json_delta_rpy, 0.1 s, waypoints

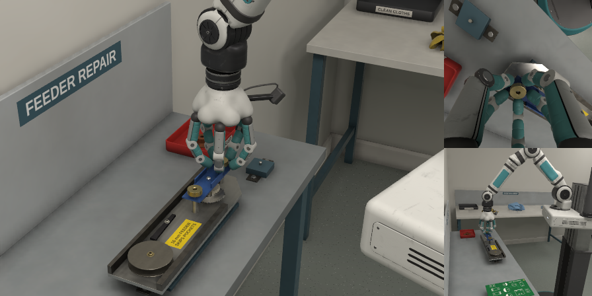R 567 39 85, 0 0 -100, -6 100 0, 30, tips 0 -23 146, 22 -8 147, 13 19 147, -14 19 146, -23 -7 147. Base. Camera -178 808 725, 60 -62 -50, -71 -70 2

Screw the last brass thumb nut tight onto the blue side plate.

{"arm": {"position": {"x": -0.2, "y": 0.1, "z": -0.2}, "rotation": {"roll": 0.0, "pitch": 0.1, "yaw": -0.1}, "grip": 0.17, "thumb": {"thumb_x": 0.0, "thumb_y": 3.0, "thumb_z": 0.0}, "index": {"index_x": -2.5, "index_y": 1.5, "index_z": 0.0}, "middle": {"middle_x": -0.9, "middle_y": -3.1, "middle_z": -0.1}, "ring": {"ring_x": 1.0, "ring_y": -2.5, "ring_z": 0.0}, "little": {"little_x": 3.5, "little_y": 1.5, "little_z": 0.0}}, "base": {"forward": -0.4, "left": 0.3, "turn_left": 0.0}}
